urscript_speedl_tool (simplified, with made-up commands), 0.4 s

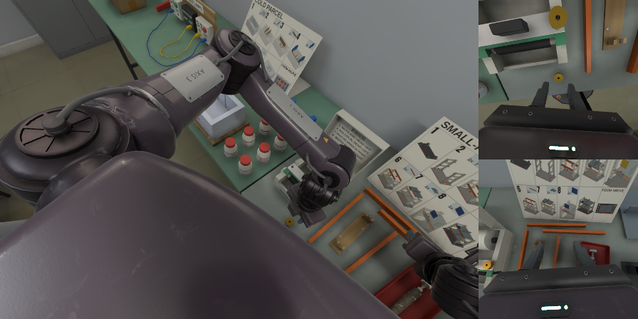R 455 570 77, 46 76 45, 70 0 -72, 59. L 178 665 182, 1 100 0, 39 0 -92, 38. Base. Camera 767, 0 87 49, 100 0 0

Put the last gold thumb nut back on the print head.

right: speedl(in_tool([0.000, 0.000, 0.000, 0.00, 0.00, 0.00]), a=5)
right: rq_move(118)
left: speedl(in_tool([-0.018, 0.000, 0.115, 0.00, -0.01, -1.94]), a=5)
left: rq_move(168)
set_base([0.000, 0.000, 0.000])
